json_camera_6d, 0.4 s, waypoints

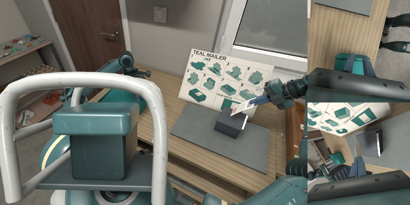R 422 0 700, -52 33 79, 65 76 11, 0. L -70 -22 834, 23 80 56, -52 59 -62, 25. Base. Camera 701, -2 -73 -69
{"right": {"position": [0.422, 0.000, 0.700], "rotation": [0.563, -0.568, 0.601, 0.646, 0.756, 0.109], "gripper": 0.000}, "left": {"position": [-0.070, -0.022, 0.834], "rotation": [0.824, 0.142, -0.548, -0.516, 0.587, -0.623], "gripper": 0.025}, "base": [0.000, 0.000, 0.000]}

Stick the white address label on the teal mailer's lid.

{"right": {"position": [0.421, -0.009, 0.693], "rotation": [0.563, -0.568, 0.600, 0.646, 0.756, 0.110], "gripper": 0.000}, "left": {"position": [-0.069, -0.022, 0.835], "rotation": [0.824, 0.142, -0.548, -0.516, 0.587, -0.624], "gripper": 0.025}, "base": [0.000, 0.000, 0.000]}
